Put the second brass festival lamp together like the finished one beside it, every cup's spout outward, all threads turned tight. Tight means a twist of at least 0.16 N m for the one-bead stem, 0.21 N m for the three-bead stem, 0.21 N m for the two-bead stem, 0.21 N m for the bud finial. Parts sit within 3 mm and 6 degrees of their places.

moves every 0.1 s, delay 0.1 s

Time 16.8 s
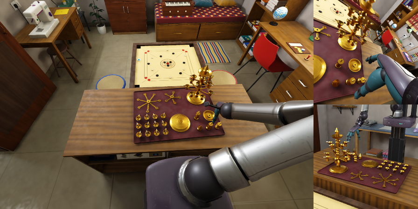C555 R592682362500600500541500591096t515488623i523606624m506606625r490540566l479539560e603561284 E494554

hold
hold
hold
R499499498
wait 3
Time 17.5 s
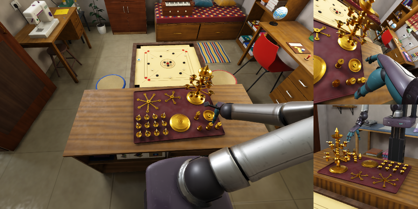C555 R592682362500600500541500591096t515488623i523606624m506606625r490540566l479539560e604562284 E494554

Rt500501500i500499500m500499500
R499502498500498500500t500512501i500485501m500488500
R500506498500495500500
R500509497500493500500t500513501i501487500m500488500
R501510498500492500500t500511500i501489500m500488500
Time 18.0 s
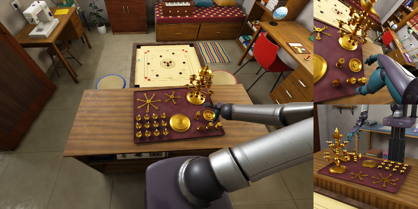C555 R592683361500600500538500592079t515499624i523591625m506595625r490540566l479539560e604562284 E494554

R500511498500491500500t500512500i500488500m500488500
R500512498500490500500t500512500i500488500m500488500
R501513497500489500500t500511500i500495500m500489500
R501515497500488500500t500503500i500496500m501495500
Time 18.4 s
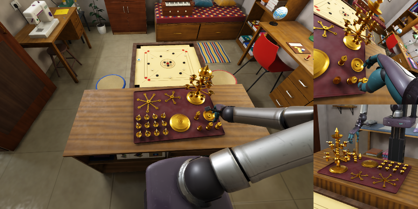C555 R592687361500600500528500596050t515513625i524577625m506580625r490540566l479539560e607566283 E494554

R501517496500488500500t500502500m501496500
R501517496500488500500
R501516497500489500500t500509499i499495500m500495499r500501498l500501498
R500514498500491500500t500503500i500498500m500498500r500501500l500501500
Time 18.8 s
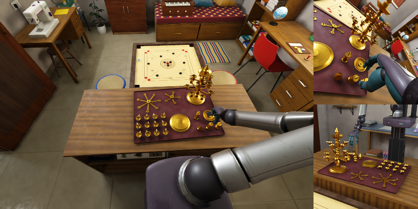C555 R593693360500600500515500599043t515517625i524574625m507575625r490540566l479539560e610571282 E494554

R500513498500494500500i500501500m500501500
R500512498500496500500t500497500r500500501l500500501
R500511498500496500500
R500510499t500499500i500501500
